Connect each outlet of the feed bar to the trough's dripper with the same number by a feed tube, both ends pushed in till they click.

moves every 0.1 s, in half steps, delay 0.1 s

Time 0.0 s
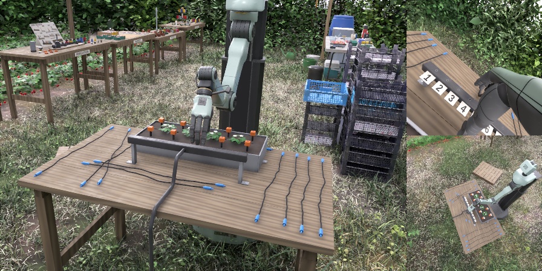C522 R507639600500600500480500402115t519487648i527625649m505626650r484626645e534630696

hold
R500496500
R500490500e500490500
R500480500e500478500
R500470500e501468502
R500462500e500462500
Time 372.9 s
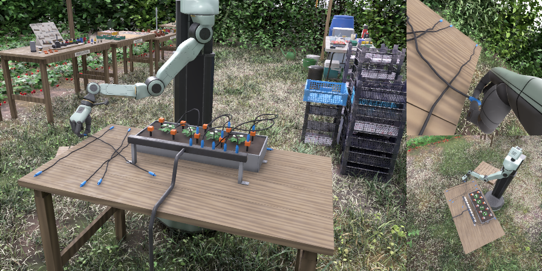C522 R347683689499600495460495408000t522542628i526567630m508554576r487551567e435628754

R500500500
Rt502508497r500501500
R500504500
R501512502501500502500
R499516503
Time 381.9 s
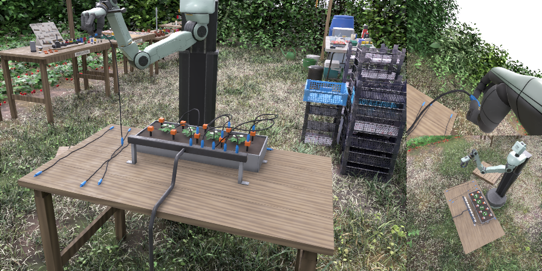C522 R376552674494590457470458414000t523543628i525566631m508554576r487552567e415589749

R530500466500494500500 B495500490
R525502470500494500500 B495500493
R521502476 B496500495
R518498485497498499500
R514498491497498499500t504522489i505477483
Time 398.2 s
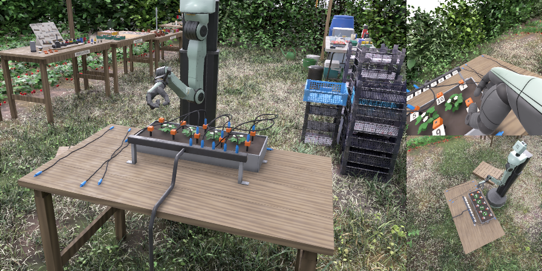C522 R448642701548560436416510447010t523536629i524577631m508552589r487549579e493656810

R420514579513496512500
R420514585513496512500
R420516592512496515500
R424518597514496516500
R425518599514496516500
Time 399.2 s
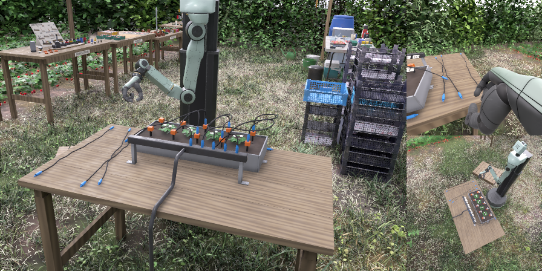C522 R406652750532583454419499442010t523536629i524577631m508552589r487549579e479655808

R422544578521496522500
R425550569521496522500
R433552556520496521500
R439552543519496519500
R448546533517496517500
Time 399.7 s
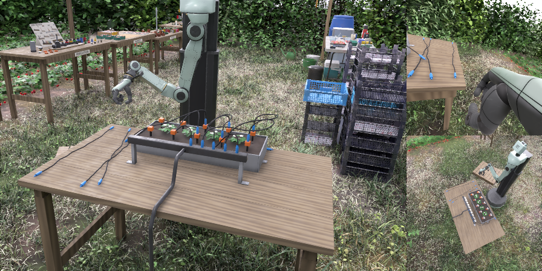C522 R383665774515595471423493436010t523536629i524577631m508552589r487549579e471654810

R459538527514496514500
R466532523510498511500
R472524516507500508500
R486512507
R496504501503500501500
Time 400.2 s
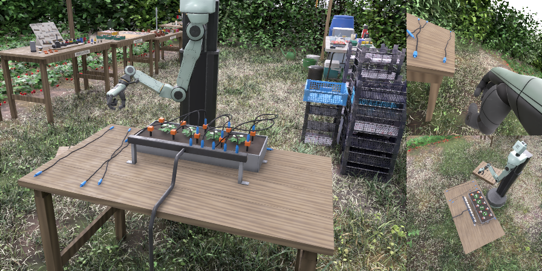C522 R372675781506598481426491433010t523536629i524577631m508552589r487549579e467653811

hold
R502500499
hold
hold
hold
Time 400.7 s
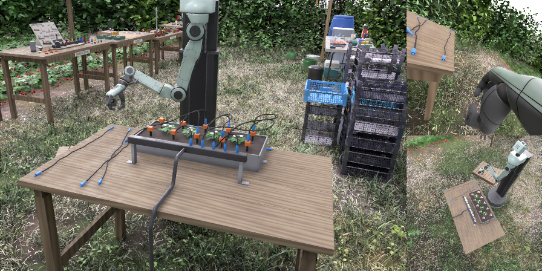C522 R371676782504598483426492433010t523536629i524577631m508552589r487549579e467653811

hold
B501500501
B507500506
B518500515
B529501525
R502502493 B539501533
B546502538
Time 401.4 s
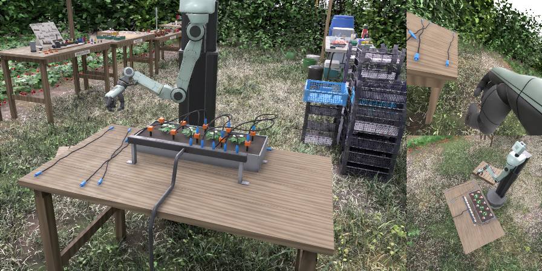C522 R372676770505598482429491430010t523536629i524577631m508552589r487549579e467653803

R501500497 B551502542
B555502545
B556502546
B554502546
B550502542
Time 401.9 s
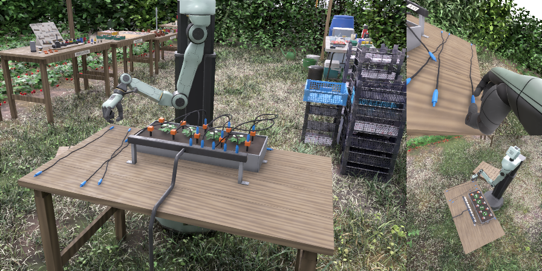C522 R382676721508598484442492419010t523536629i524577631m508552589r487549579e471653770

B545502537
B537501530
B527501521
B516501513
R498498505 B506500505
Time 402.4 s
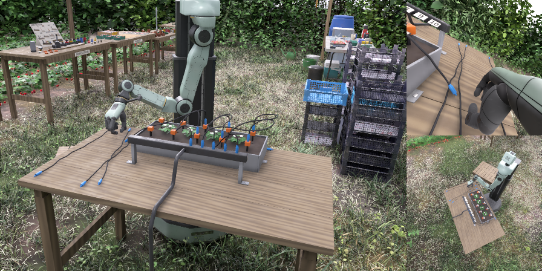C522 R395676686510598486452492412010t523536629i524577631m508552589r487549579e477653744

hold
hold
hold
hold
R499500503
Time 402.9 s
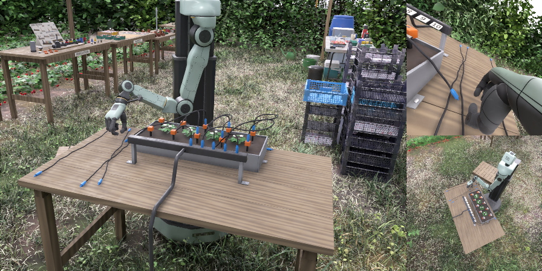C522 R397676682510598485454492412010t523536629i524577631m508552589r487549579e477653743

R498502505
hold
R501500502
hold
hold
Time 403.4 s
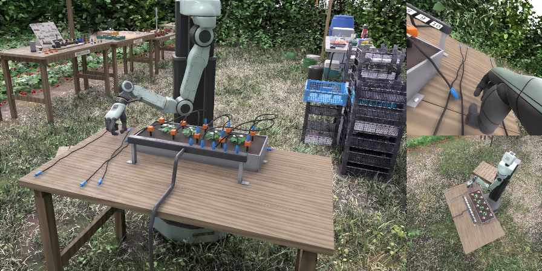C522 R396676683510598485454492412010t523536629i524577631m508552589r487549579e477653743

R510506492499502498500
R520510484
R526512482
R526512482499500498500
R516508490
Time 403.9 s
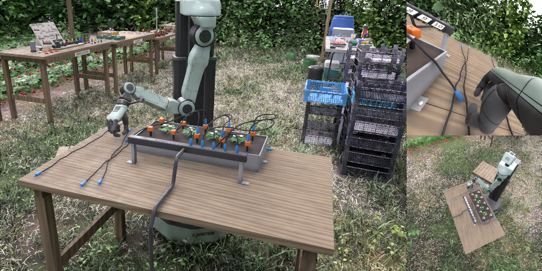C522 R400678680511598485453492412010t523536629i524577631m508552589r487549579e481654743

hold
hold
hold
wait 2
R498498501
hold
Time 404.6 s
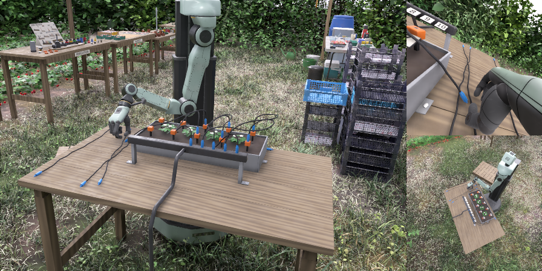C522 R402679679512598485453492412010t523536629i524577631m508552589r487549579e482654743

R500500500
hold
R502502499
R513506493
R523510486
R528512484503500501500
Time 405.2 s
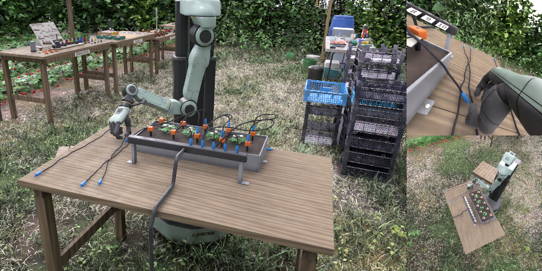C522 R404680678512598485453492412010t523536629i524577631m508552589r487549579e483654743

R526512484
R516506490
R506502498
hold
Rt500501500i500498500
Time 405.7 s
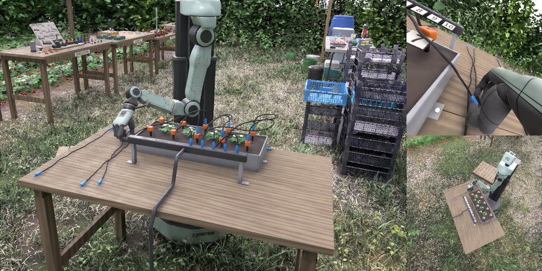C522 R408682676511598486453493412010t523536629i524577631m508552589r487549579e487655744

Rt499505500i500495500
Ri500495500
Rt500503500i501495500
Ri501495500
Rt500501500i500495500
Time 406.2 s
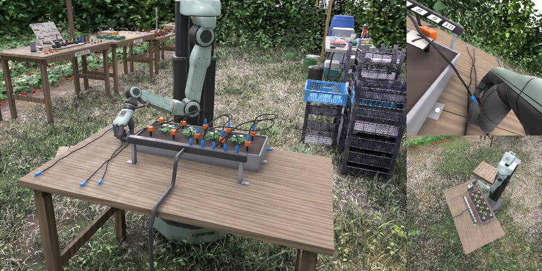C522 R408682676511598486453493412002t522540629i524571631m508552589r487549579e487655744

Rt500503500i500495500
Rt500501500i500499500
Rt501501499i501498498
Rt501504498i501495497m500500497r500500497
Rt501506497i501494496m501500496
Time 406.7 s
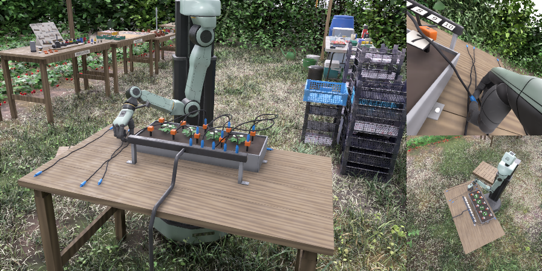C522 R408681676511598486453493412000t522541629i525568631m508552589r487549579e487655744

Rm501500496r500500496
Rt500507497i501493497m500500496r500500497
Rm500500496r500500497
Rm500500496r500500497
Rt501505498i501495498m500500498
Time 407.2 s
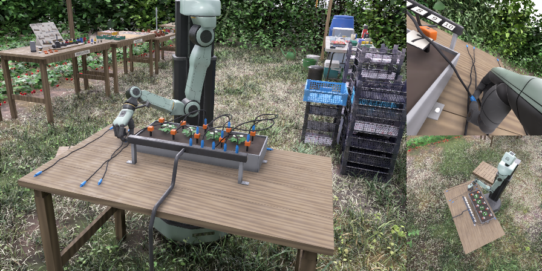C522 R408682676511598486453493412000t522541629i525567631m508552583r487549574e487655744

Rt500502499i500498499m500500501r500500501
Rt500499500i500501500m500500503r500500502
Rm500500502
Rt500499500i500501500
Rt500499500i500501500
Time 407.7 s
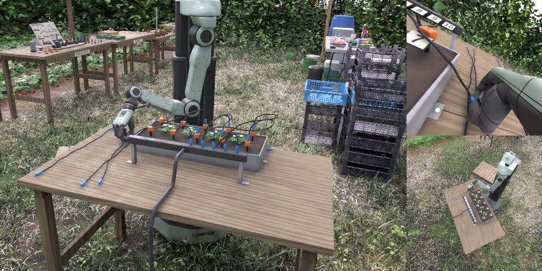C522 R408681676511598486453493412001t522540629i524568631m508552583r487549574e487655744

Rt500496500i499503499
Rt500493500i499508499m500500502r500500502
Rt500495500m500500503r500500504
Rt500499500m500499504r500500504
Rm500500504r500500503
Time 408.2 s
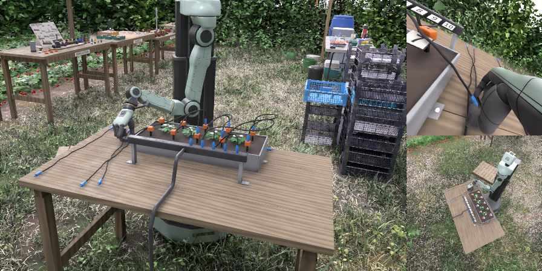C522 R408682676511598486453493412011t522534629i524576630m508552585r487549577e487655744

R502502499
R504504499m500501502r500500501
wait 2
Rt500501500i500499500
Rt501505500i501495500
hold
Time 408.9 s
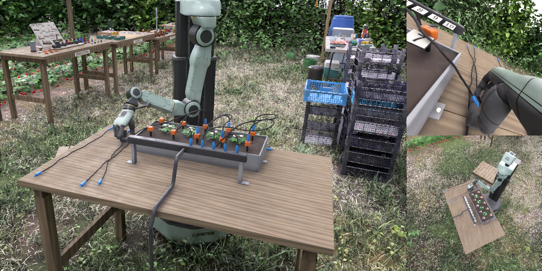C522 R409682675511598486453493412010t522535629i523577630m508552589r487549579e487655744

Ri500495500
Ri500495500
Rt500501500i501495500
Rt500502500i501495500
Rt500500499i500499499
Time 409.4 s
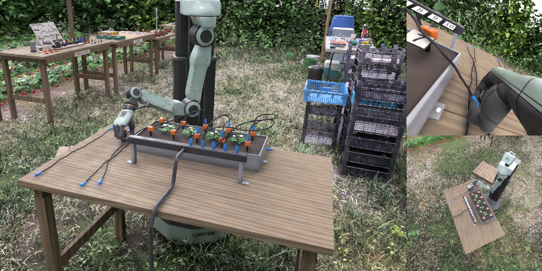C522 R409682675511598486453493412001t522540629i524569631m508552589r487549579e487655744

Rt500503498i500497498m500500497r500500498
Rt501506496i501495496m500499496r500500496
Rm500500496
Rt501507498i501494498m500500496r500500497
Ri501494498m500500496r500500497
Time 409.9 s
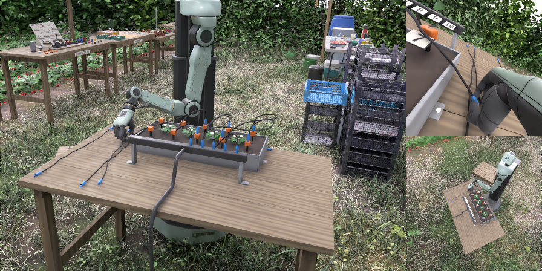C522 R409682675511598486453493412000t523541627i525567629m508552585r487549576e487655744

Rm500500496r500500497
Rm500500496r500501497
R500498500t501509496i502491495m500500496r500501497
R498488501t502516492i503485491m500501498
R498478501t503523487i504479486m500501498r500501498
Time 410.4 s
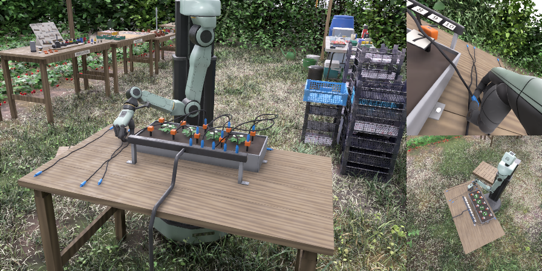C522 R409682675511598486453493412000t523542628i525567630m508552579r487550571e487655744

R498466501r500501498
R498458501499500498500t504523487i505478485m500501498
R501454496497498491500t504522488r499501499
R502452487495494480500
R504448475494488470500
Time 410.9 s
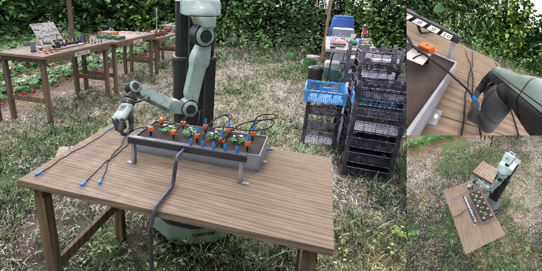C522 R408672675514598485453493412000t522543627i525567630m508554576r486551568e483654742

R507442466490484465500
R509438454489482463500
R514436444489478462500
R517434435487476462500
R518436430485476465500
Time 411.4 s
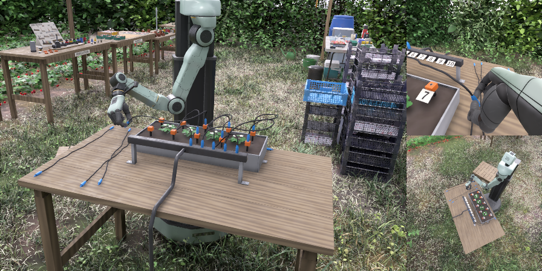C522 R412656664546587482466498406000t522543627i525567630m508554576r486551568e463647734

R521438427486474467500
R524438424487474469500
R532440421488474472500
R540444420489472474500
R552452420492472477500
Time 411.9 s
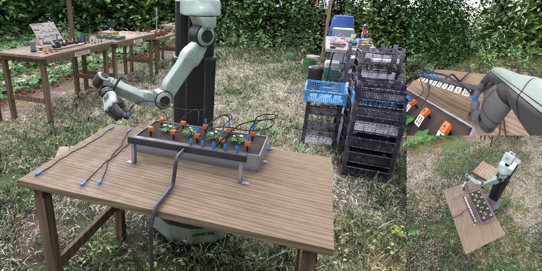C522 R420637644574566489490494401000t522543627i525567630m508554576r486551568e447636720

R566460422493472481500
R578470428493472486500
R589482433496474489500
R595494439499474492500
R600504441500476494500
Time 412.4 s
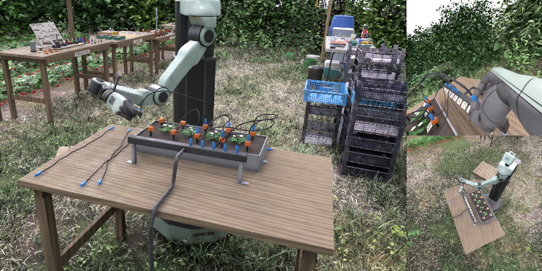C522 R440627624585552508517488402000t522543627i525567630m508554576r486551568e446626702

R600510439504478499500
R594514437507478502500
R578520432508482504500
R558528431508486506500
R536536441509492507500
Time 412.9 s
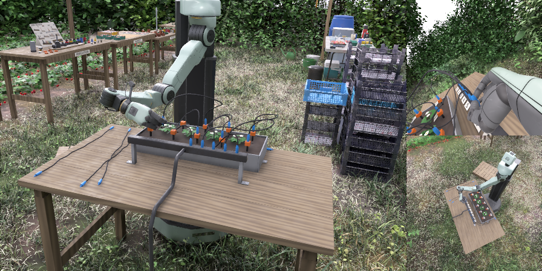C522 R466630607581550530539492408000t521543627i525567630m508554576r486551568e455619686

R520544455507496508500
R508544474505498509500
R502540489504502511500
R501526496
Rt506522488r500500499
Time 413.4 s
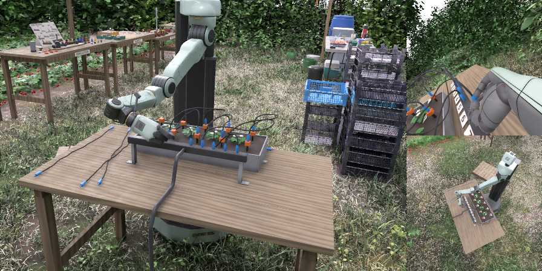C522 R472641597576553538544502410000t521543627i525567630m508554576r486551568e456608675

hold
hold
hold
hold
R500500500
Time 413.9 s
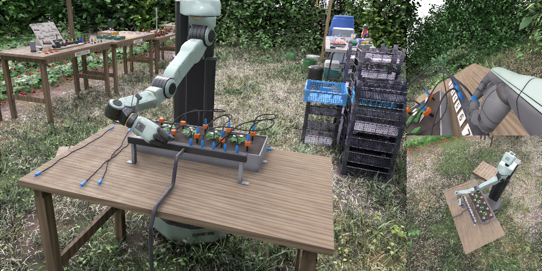C522 R472642597576554537543502410000t522543627i525567630m508554576r486551567e457609675

hold
R507500502502500499500
R527500510505500496500
R545504518507500491500
R550512521507500491500
R540516518506500492500
